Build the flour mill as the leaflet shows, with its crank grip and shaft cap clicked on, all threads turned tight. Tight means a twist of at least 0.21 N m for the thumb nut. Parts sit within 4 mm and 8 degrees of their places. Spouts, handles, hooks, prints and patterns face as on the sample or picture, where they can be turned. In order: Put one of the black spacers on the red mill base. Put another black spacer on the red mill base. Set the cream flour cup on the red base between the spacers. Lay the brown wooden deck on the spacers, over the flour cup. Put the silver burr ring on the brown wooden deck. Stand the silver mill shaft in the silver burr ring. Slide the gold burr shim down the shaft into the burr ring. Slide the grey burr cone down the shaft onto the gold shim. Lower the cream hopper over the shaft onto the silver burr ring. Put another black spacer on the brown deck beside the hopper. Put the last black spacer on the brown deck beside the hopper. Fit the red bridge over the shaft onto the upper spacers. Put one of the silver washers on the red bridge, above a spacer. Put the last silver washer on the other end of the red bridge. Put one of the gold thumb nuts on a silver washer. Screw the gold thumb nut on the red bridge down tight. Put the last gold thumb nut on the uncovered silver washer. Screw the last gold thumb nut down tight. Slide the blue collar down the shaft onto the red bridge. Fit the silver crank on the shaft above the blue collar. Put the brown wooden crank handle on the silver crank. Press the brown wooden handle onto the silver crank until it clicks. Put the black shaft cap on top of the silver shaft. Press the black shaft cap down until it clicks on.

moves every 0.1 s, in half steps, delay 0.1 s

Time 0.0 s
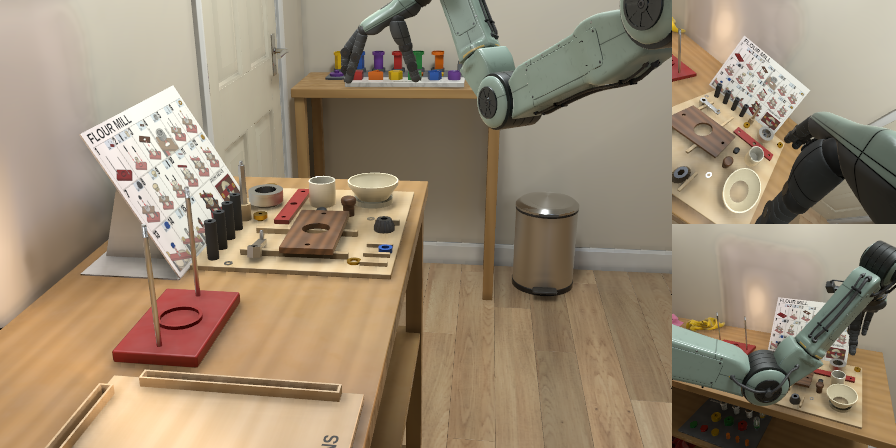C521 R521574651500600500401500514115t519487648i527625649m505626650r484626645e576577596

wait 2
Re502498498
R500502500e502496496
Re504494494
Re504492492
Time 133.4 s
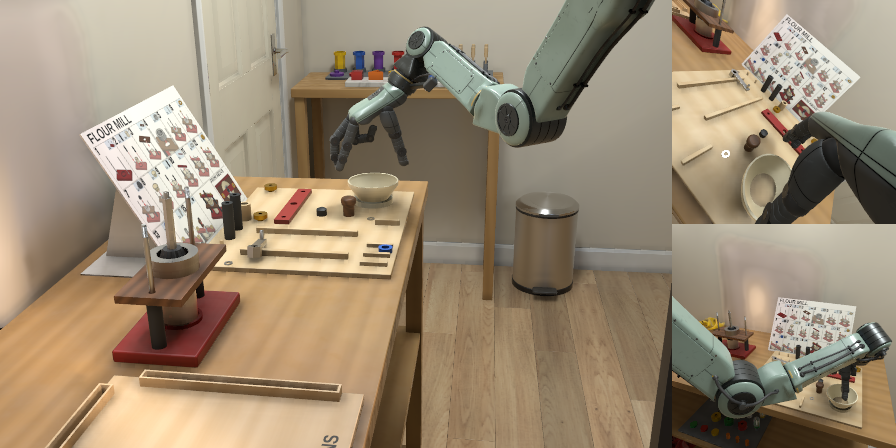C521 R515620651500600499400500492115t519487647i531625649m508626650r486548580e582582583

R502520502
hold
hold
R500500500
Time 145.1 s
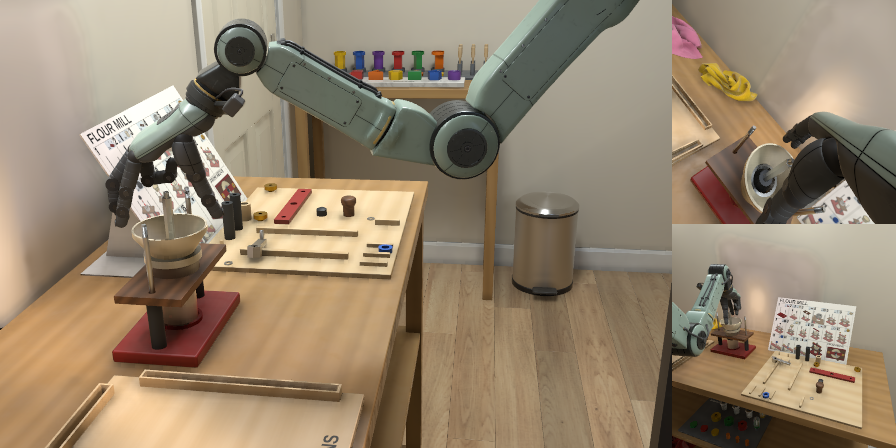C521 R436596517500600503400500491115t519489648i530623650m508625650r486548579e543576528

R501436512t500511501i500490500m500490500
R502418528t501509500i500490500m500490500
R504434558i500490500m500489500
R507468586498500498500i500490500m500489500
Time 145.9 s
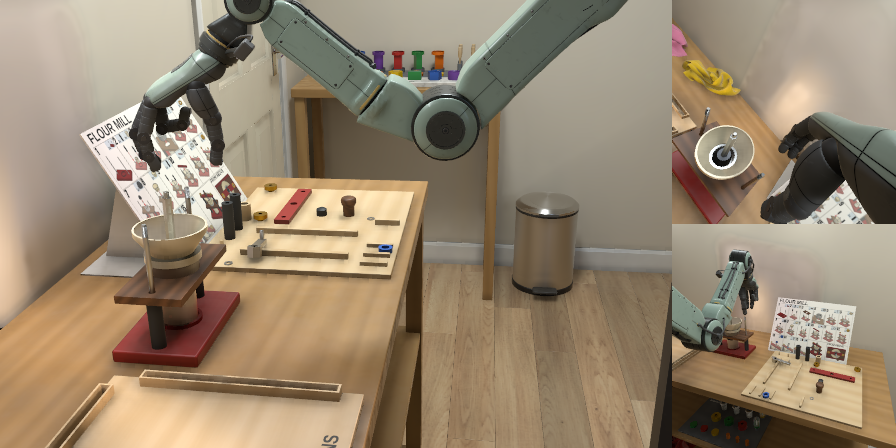C521 R438584543500600502400500491071t519506649i530595650m508598650r486548579e539572539

R508546598498502500500t500509500i500489500m500490500
R508548598t500509500i500494500m500490500
R508546598t500510500i500495500m500494500
R508544598t500511500m500496500
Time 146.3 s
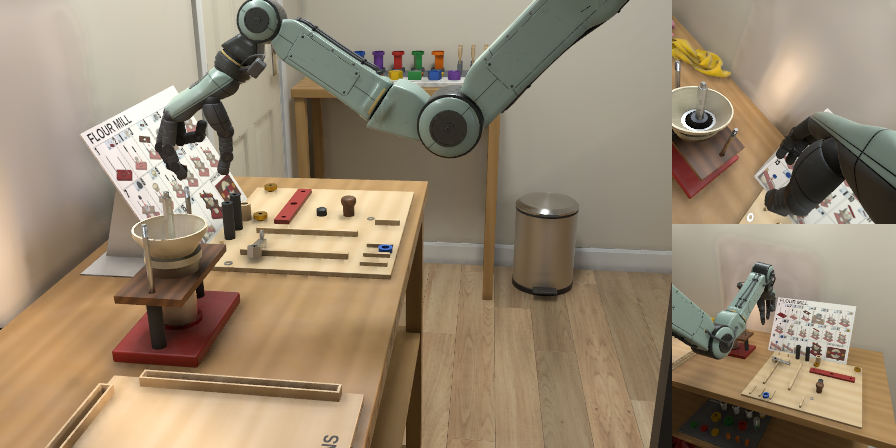C521 R440595565500600501400500492047t519518649i530584650m508585650r486548579e544575549

R508544596t500506500m500499500
R508546596t500503499i500497499m500497499
R508546596498500500500t500502500i500500499m500499500
R508546596t500504500i500501500
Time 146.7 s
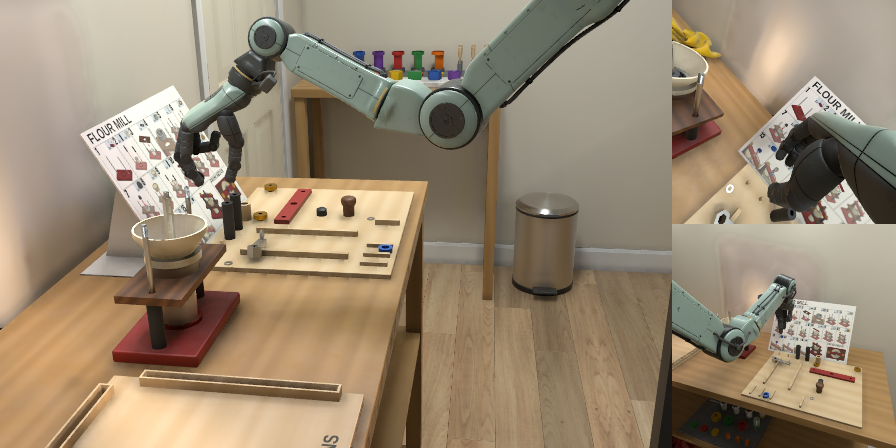C521 R442605586500600501400501492035t519527649i530580650m508581650r486548579e546574559

R508546590t500504500i500499500m500499500
R505546576t500502500i500501500m500501500
R503542546t500501500m500501500
R501532518m500501500
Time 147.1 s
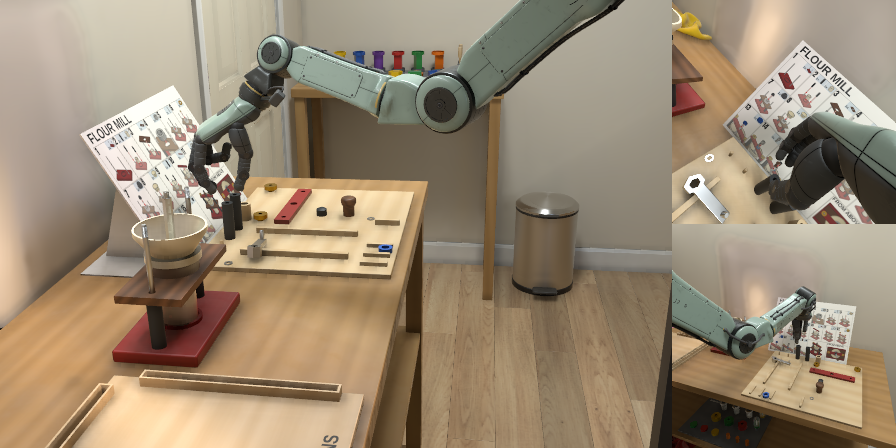C521 R443616604501600499400501492032t520530649i530581650m508582650r486548579e546570568

R502520502
hold
hold
hold
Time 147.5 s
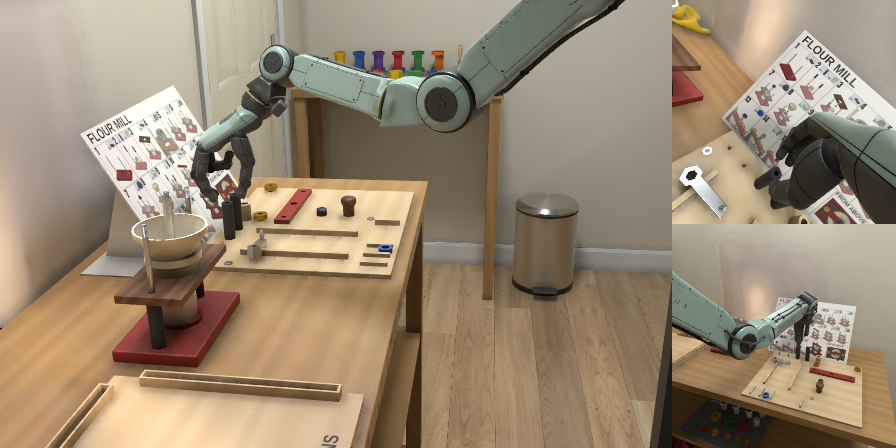C521 R443619605500600500400500492033t520530649i530582650m508582650r486548579e546570569

hold
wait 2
R500508500
R500518500
R500526500
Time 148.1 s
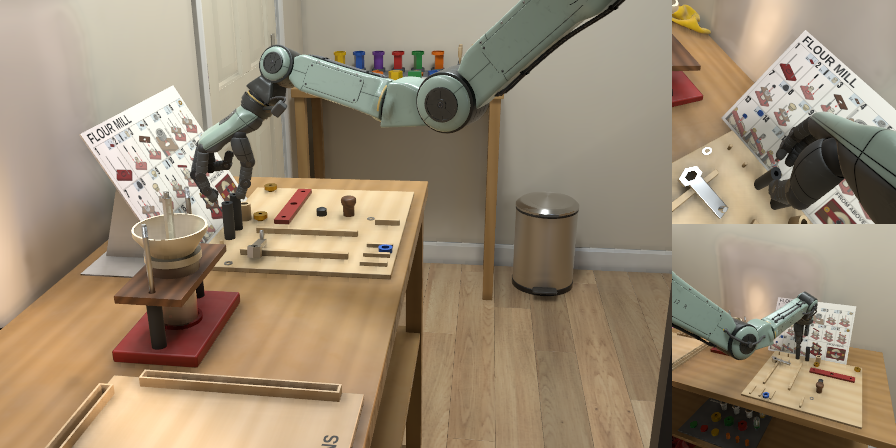C521 R443620605500600500400500492033t520530649i530582650m508582650r486548579e547570569

R498528500
R498524500
R500518500
R502510500
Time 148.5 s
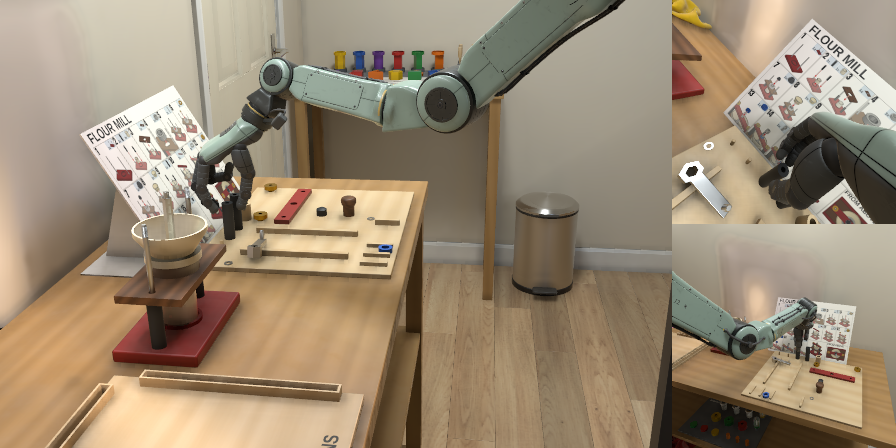C521 R443626605500600500400500492033t520530649i530582650m508582650r486548579e546570569

hold
hold
Rt500502500i500499500m500498500
Rt500506500i500496500m500495500
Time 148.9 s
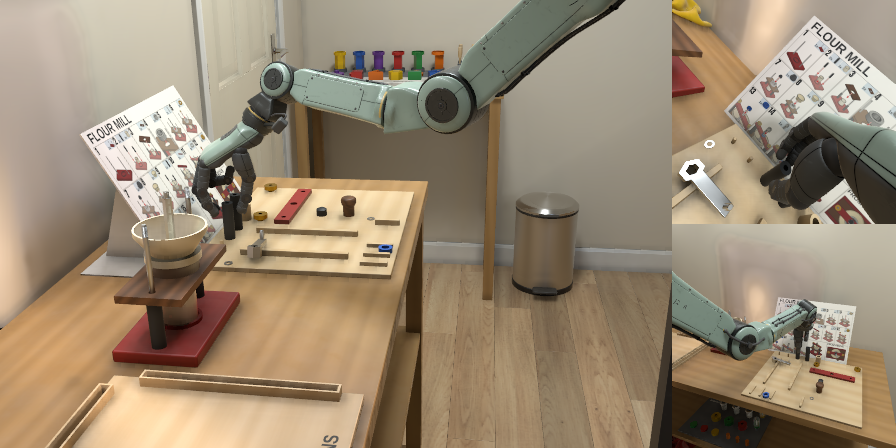C521 R443627605500600500400500492033t520530649i530582650m508582650r486548579e547570569

Rm500495500
Rt500505500i500496500m500495500
Rt500504500i500496500m500495500
Rt500504500i500496500m500495500
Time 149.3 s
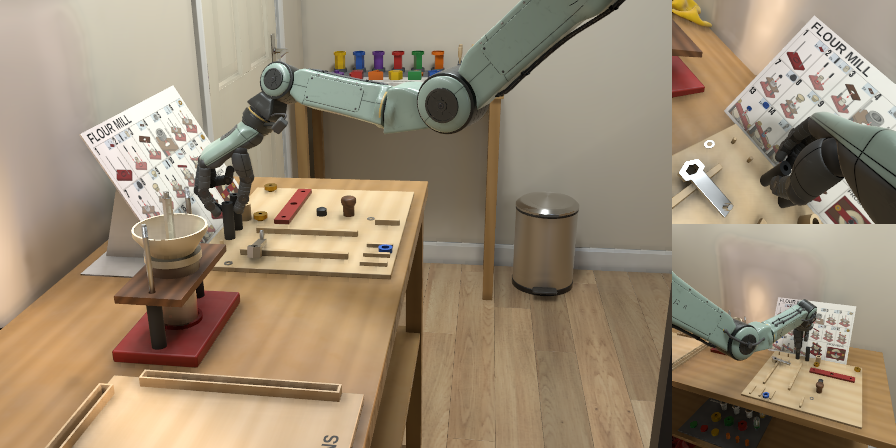C521 R443627605500600500400500492021t520537649i530577650m508576650r486548579e547570569

Rt500505500i500496500m500495500
Rt500502500i500496500m500495500
Rt499500499i500496500m500500499
Ri500495500m500501499
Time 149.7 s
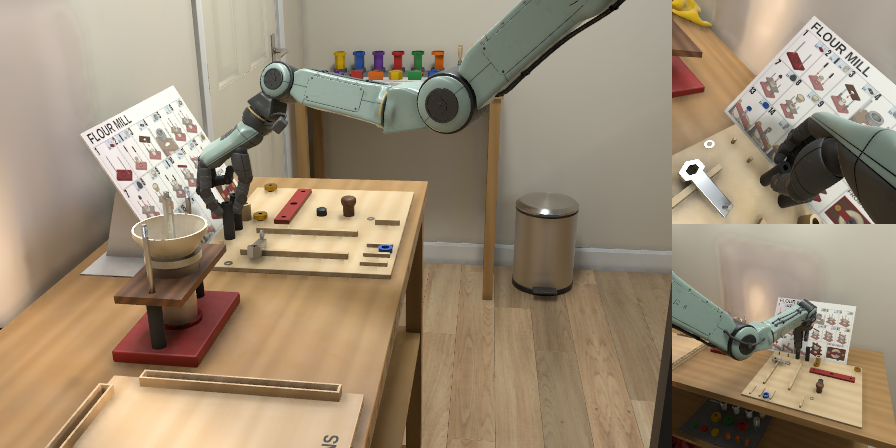C521 R443627605500600500400500492015t520539649i531573650m508571651r486548579e547570569

Rt500510497i500498499m500496498
Rt502516496i499497498m499492498r500500497
Rt502517496i499497498m499491498r500500496
R500500500t501514496i499495498
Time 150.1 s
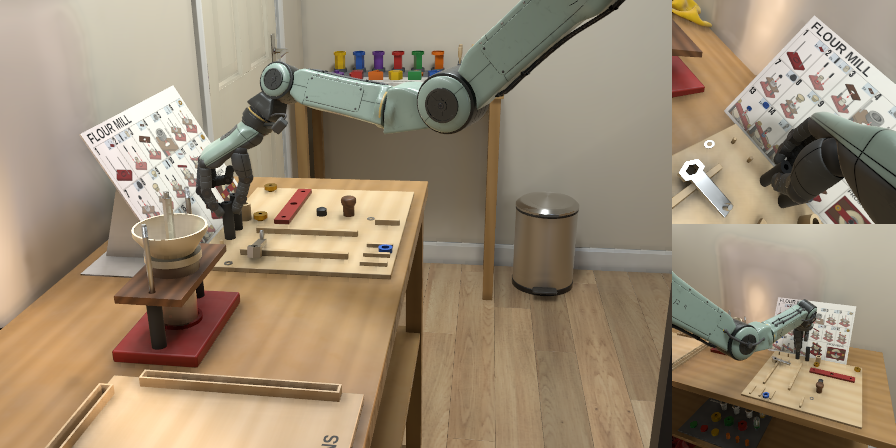C521 R443627605500600500400500492012t520541648i531572650m508572650r486548577e547570569

Ri499494498m500492496r500500497
Rr500500497
Rr500501497
R500498500m500492497r500501497
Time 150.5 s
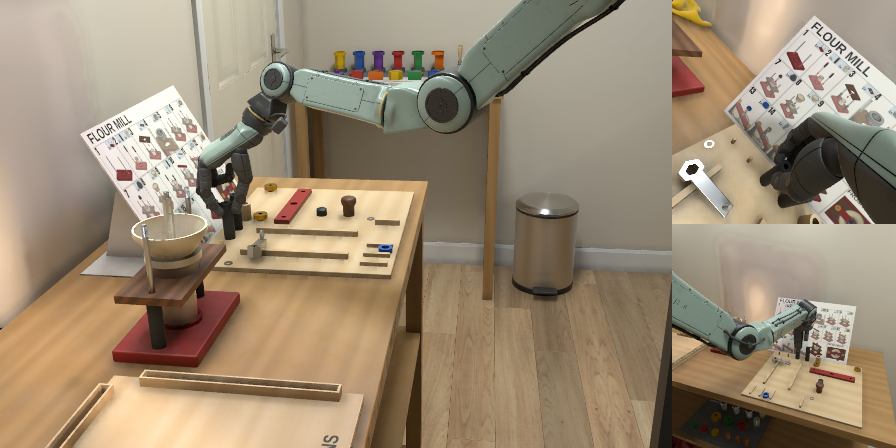C521 R443627605500600500400500492011t521542648i531572649m508571650r486548573e547570569

R500484500
R500466500r500501497
R500438498
R500414494
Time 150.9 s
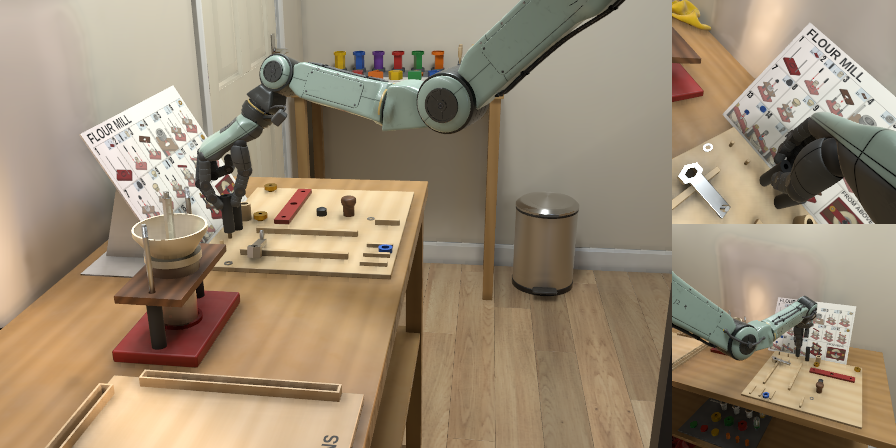C521 R443622605500600500400500492011t521542648i531572649m508572650r486550570e547570569

R499402484i499494498m499491496r500501498
R498402472t500515495i499493498m499490496
R495410454t500517495i499492498m499489496r500501499
R492418438t500518494i498491497m500489495
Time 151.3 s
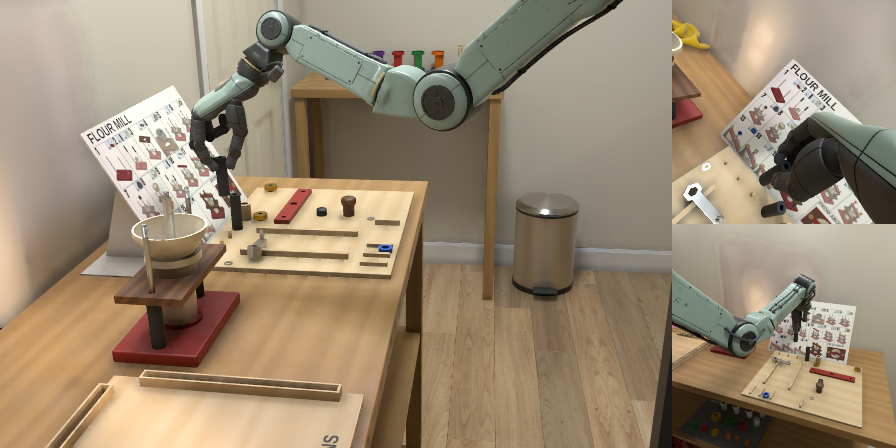C521 R443600601500600500400500492011t521542648i531572649m508571650r486551568e545569568

R491430424
R491442416
R492452408
R492458404
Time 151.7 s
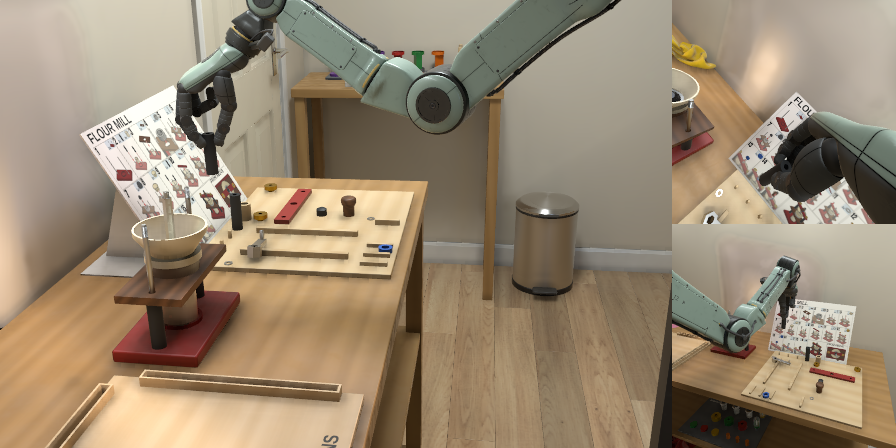C521 R441586584500600500400500492011t521541649i530571649m508571650r486551567e541568562

R490462404
R490464404
R490462404
R490462404
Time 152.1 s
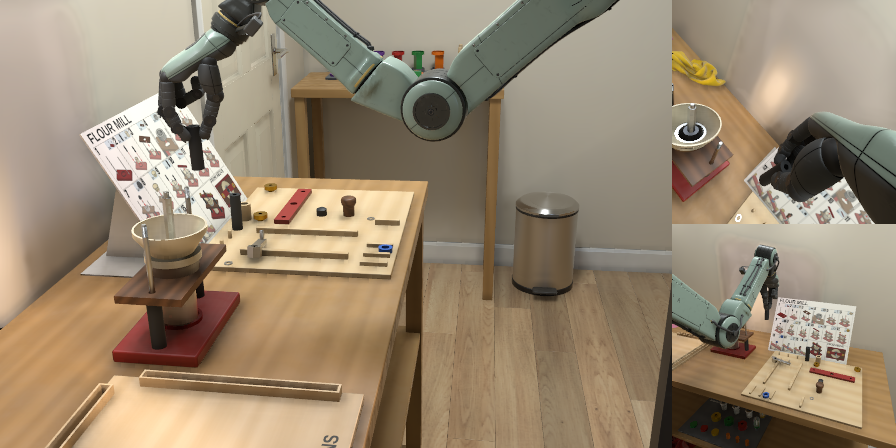C521 R439578562500600500400500492011t521541649i530571649m508571650r486551567e538568552

R490462404
R492462404
R492462404
R490462404
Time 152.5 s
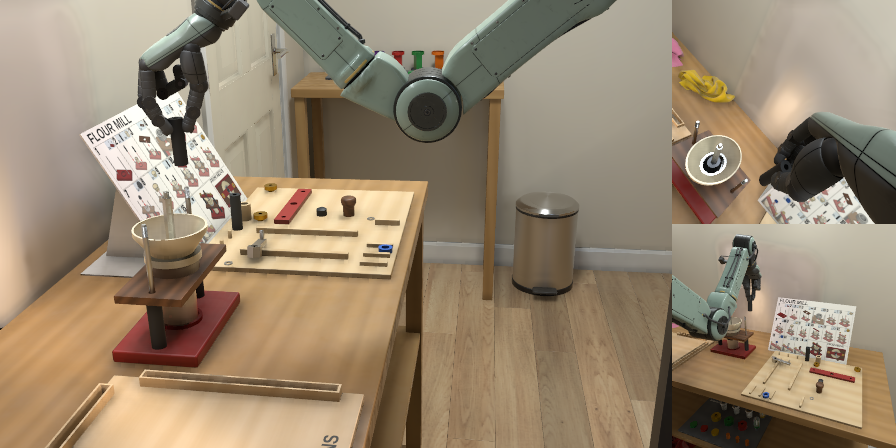C521 R437569541500600500400500492011t521541649i530571649m508571650r486551567e533566542

R490462404
R492464404
R490464404498498500500
R490468406
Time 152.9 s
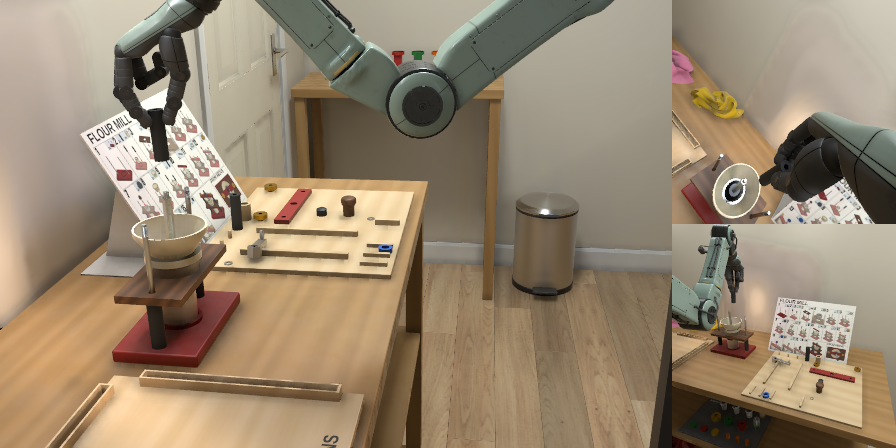C521 R434561519500600500400500492010t521541649i530571649m508571650r486551567e529561531

R493484414t499515495i499494498m499491496
R493504422t498512496i499495498m499492497
R494528440
R497546458
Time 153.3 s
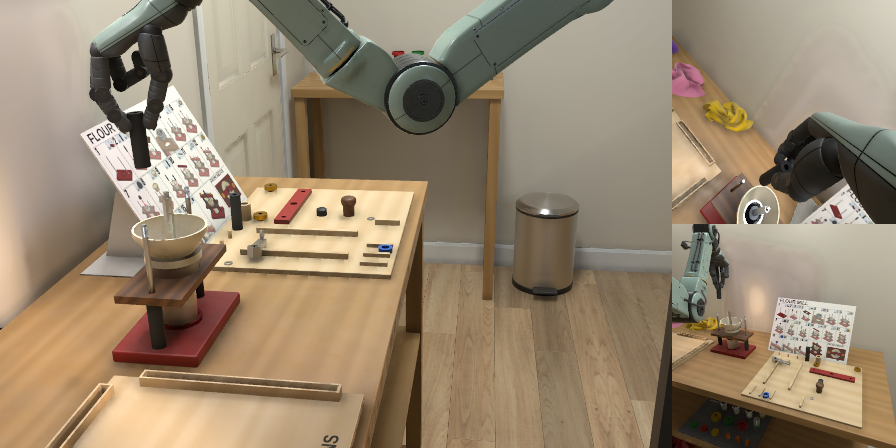C521 R432559501500600500400500491011t520541649i530571649m507571650r486551567e526557520

R499554478t500514496
R499552490t500513496
R500546496
R500534500500500502500
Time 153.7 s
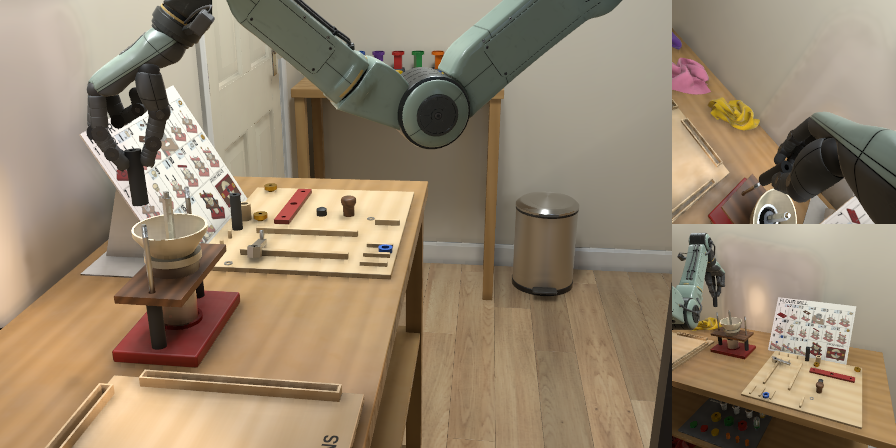C521 R432571496501600500400501491011t520541649i530571649m507571650r486551567e530562517

R502518500
hold
hold
hold
hold
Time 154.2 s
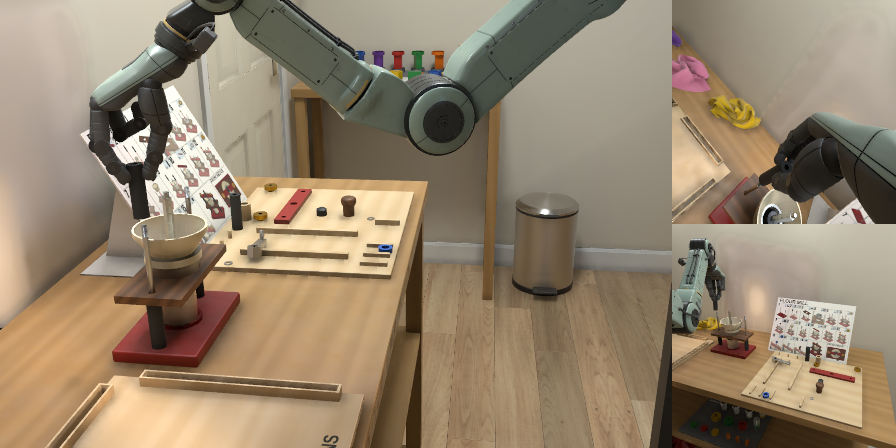C521 R432574496500600500400500491011t520541649i530571649m507571650r486551567e532564517

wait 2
R502508500506500504500
R504514500512500505500
R504514500
R500508500504500502500
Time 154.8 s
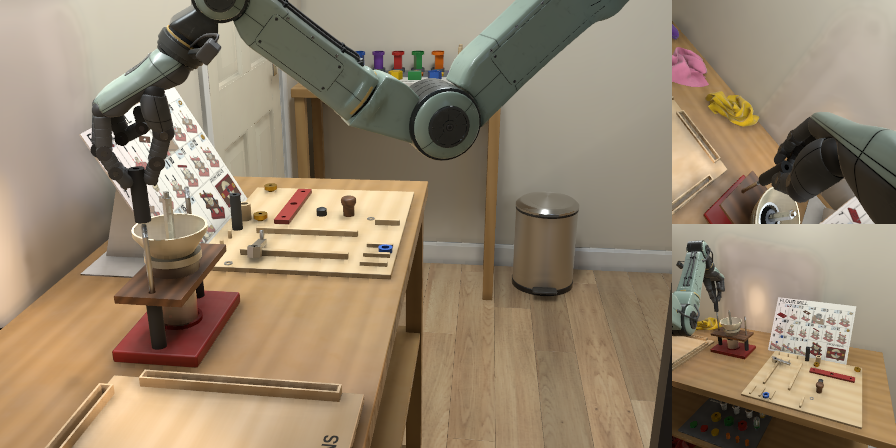C521 R432576496498600505400498491011t520541649i530571649m507571650r486551567e534565516

R500508500
R500508500
R500508500
R500506500
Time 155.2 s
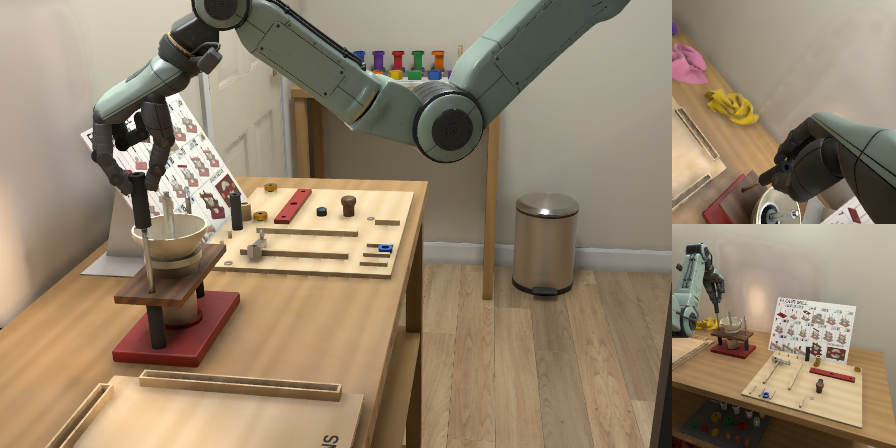C521 R432578496497600506400498491011t520541649i530571649m507571650r486551567e535566516

hold
hold
hold
R502514500
R502532500
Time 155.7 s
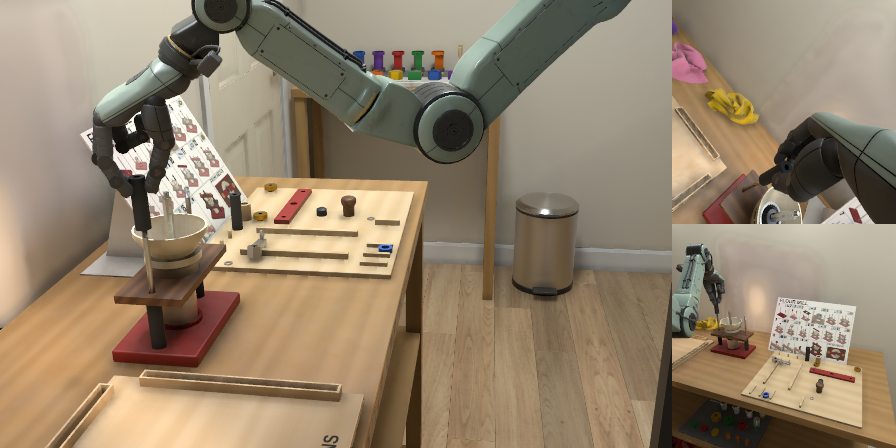C521 R432579496497600506400498491011t520541649i530571649m507571650r486551567e535567516

R500550500
R500560500
R502566500
R502564500
